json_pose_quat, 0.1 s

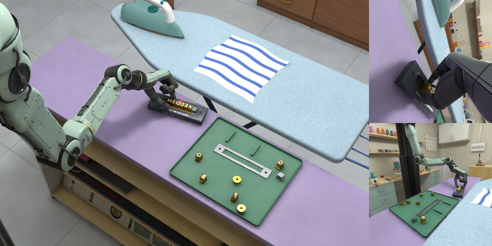R 607 256 47, 36 -41 -84, 81 59 6, 18, tips 19 30 148, 20 80 150, 8 53 82, -13 50 74. Camera 43 -875 1408, 31 57 -76, 87 -49 -1
{"arm": {"position": [0.607, 0.256, 0.047], "rotation": [0.267, 0.443, 0.850, -0.102], "gripper": 0.018, "thumb": [0.019, 0.030, 0.148], "index": [0.020, 0.080, 0.150], "middle": [0.008, 0.053, 0.082], "ring": [-0.013, 0.050, 0.074]}}

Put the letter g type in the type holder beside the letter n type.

{"arm": {"position": [0.609, 0.253, 0.071], "rotation": [0.267, 0.444, 0.849, -0.102], "gripper": 0.017, "middle": [0.008, 0.052, 0.088], "ring": [-0.013, 0.049, 0.079]}}
